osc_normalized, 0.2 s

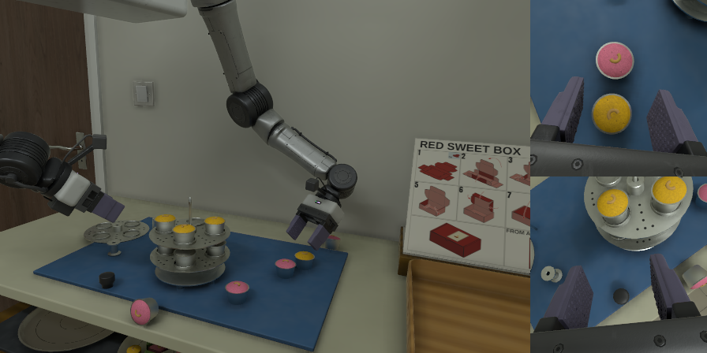R 23 -15 191, 18 76 -63, 97 -23 0, 58. L 283 327 89, -19 -68 -71, -96 27 0, 64. Base. Camera 676 -398 426, -56 80 -23, 81 58 4

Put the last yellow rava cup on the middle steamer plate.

[0.000, 0.000, 0.000, 0.000, 0.000, 0.000, -0.23, 0.005, 0.008, -0.011, -0.007, 0.000, 0.014, -0.36, 0.000, 0.000, 0.000]
